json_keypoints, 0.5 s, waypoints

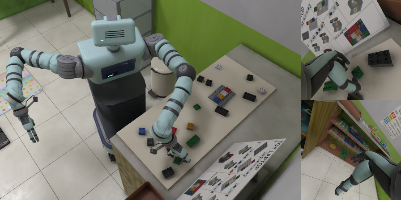R 264 -499 823, 0 0 -100, 100 0 0, 81, tips 13 -10 103, 18 89 104, 3 90 105. L 692 80 853, -1 0 -100, -74 -67 0, 27, tips 13 -12 90, 13 -67 91, 5 -36 62. Base. Camera 1049 -216 1892, -55 24 -80, 40 91 0
{"right": {"points": [263.9, -499.4, 942.7, 213.3, -498.8, 822.8, 313.9, -498.8, 822.5], "thumb": [12.6, -10.3, 103.3], "index": [17.8, 89.0, 104.3], "middle": [3.4, 89.6, 105.3]}, "left": {"points": [693.0, 80.1, 972.6, 674.9, 64.6, 852.6, 709.9, 96.2, 852.5], "thumb": [13.0, -11.7, 90.4], "index": [13.0, -66.6, 91.5], "middle": [5.3, -36.4, 62.4]}, "base": [0.0, 0.0, 0.000]}

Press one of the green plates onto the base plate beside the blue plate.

{"right": {"points": [263.9, -499.0, 942.5, 213.5, -499.0, 822.6, 314.1, -498.9, 822.5]}, "left": {"points": [691.6, 80.8, 957.2, 674.0, 65.9, 837.2, 708.0, 96.4, 837.1], "thumb": [13.0, -13.2, 90.4], "index": [13.1, -64.6, 91.0], "middle": [5.2, -36.9, 62.8]}, "base": [0.1, -0.3, 0.000]}
